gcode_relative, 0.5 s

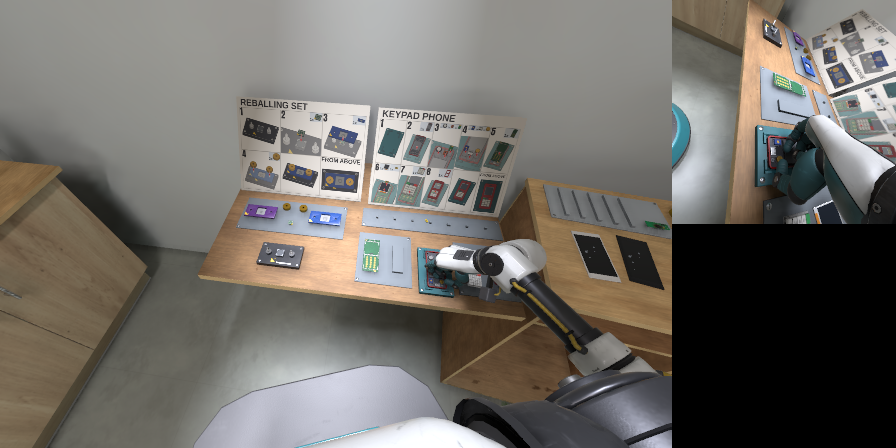R 358 -367 16, 0 -1 -100, 76 65 -1, 4, tips 18 33 106, 18 61 108, 6 43 74, -10 40 66, -21 39 59. Base. Camera 64 -21 701, 61 -12 -78, -20 -98 0

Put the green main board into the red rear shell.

G91 G1 X49.9 Y67.8 Z15.1 A-0.1 B-0.2 C13.0 S30.3
M100 (thumb) -2.7 -19.0 2.7
M100 (index) -1.9 17.1 0.1
